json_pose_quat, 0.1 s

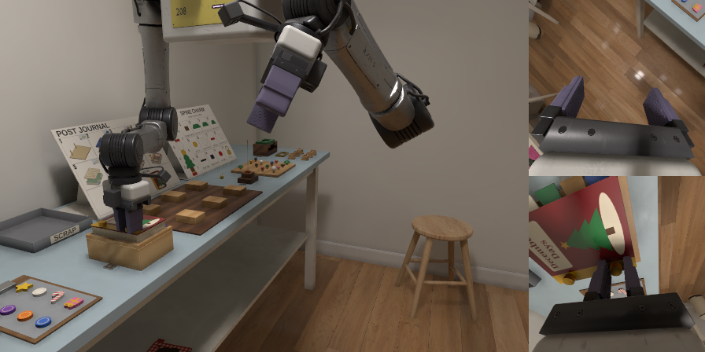R 288 -52 100, 0 -1 -100, -15 99 -1, 23. L 330 380 383, 55 -8 -83, -63 -70 -34, 94. Base. Camera 758 720 443, -75 -61 -26, -63 78 -1
{"right": {"position": [0.288, -0.052, 0.100], "rotation": [0.001, -0.074, 0.997, -0.004], "gripper": 0.023}, "left": {"position": [0.330, 0.380, 0.383], "rotation": [0.075, -0.878, 0.381, -0.280], "gripper": 0.094}, "base": [0.000, 0.000, 0.000]}

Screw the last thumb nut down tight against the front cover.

{"right": {"position": [0.288, -0.052, 0.099], "rotation": [-0.001, -0.307, 0.952, 0.000]}, "left": {"position": [0.330, 0.380, 0.384]}}
